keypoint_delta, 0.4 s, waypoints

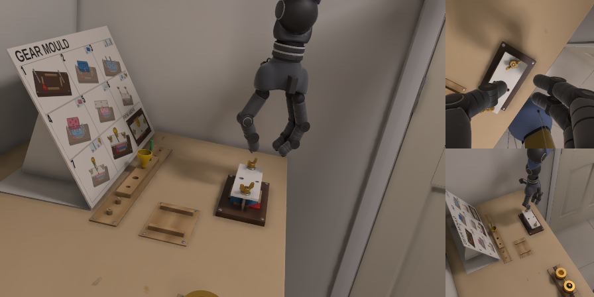R 144 301 803, 0 100 -1, 95 0 31, 39, tips 0 -31 176, 15 30 178, -15 30 178. Base. Camera 1243, 6 38 92, 99 -16 0

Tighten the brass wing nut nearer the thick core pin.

R510523523510499475489499526t500500500i500500500m500500501
